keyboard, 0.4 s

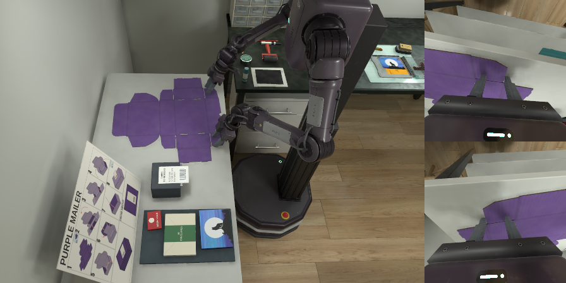R 41 1140 1218, -41 90 -12, 10 -9 -99, 42. L 78 1140 893, -43 90 3, 12 9 -99, 42. Base. Camera 1157, 4 79 61, 100 -5 0

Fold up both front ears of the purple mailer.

R> d1 r13 k3 x2 L> d1 r13 w1 i3 x2
